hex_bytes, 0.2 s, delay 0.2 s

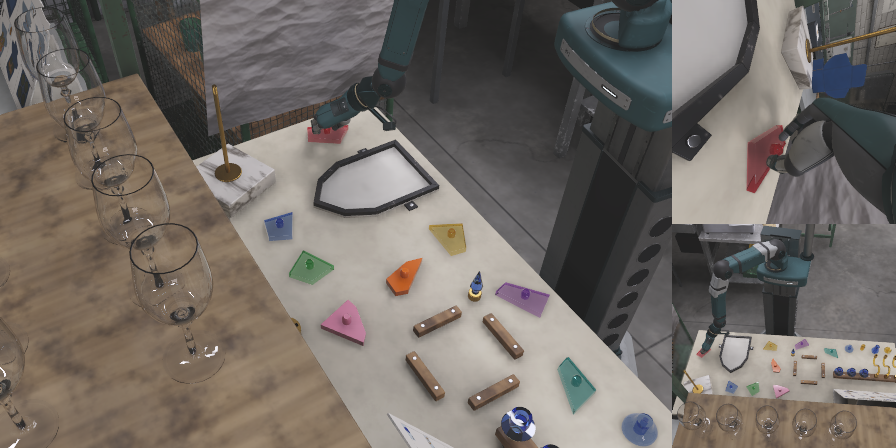R -36 1122 1377, -18 83 52, -94 0 -33, 16, tips 15 25 124, 15 69 126, 6 44 74. Camera 1151, -1 73 69, 100 1 0

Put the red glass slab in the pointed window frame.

8017F88037D27727CDE7A8048447FE8037C0800800800800
